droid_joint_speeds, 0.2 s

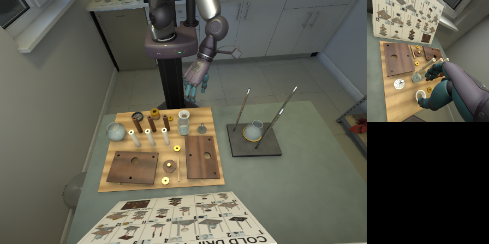R joints -40 24 -10 110 -47 45 109, 490 142 186, 1 0 -100, 72 -69 1, 54, tips 15 12 124, 24 81 125, 6 81 125, -10 41 65, -22 39 59. Torso joints 762. Base. Camera 955 91 662, -58 -2 -82, 4 100 -5

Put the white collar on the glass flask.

[0.03, 0.30, -0.23, 0.34, -0.28, -0.46, 0.53, 0.43, 0.000, 0.000, 0.000, 0.000, 0.000, 0.000, 0.000, 0.000, 0.000, 0.000, 0.000, 0.000, 0.000, 0.000, 0.000, 0.000, 0.000, 0.000, 0.00]
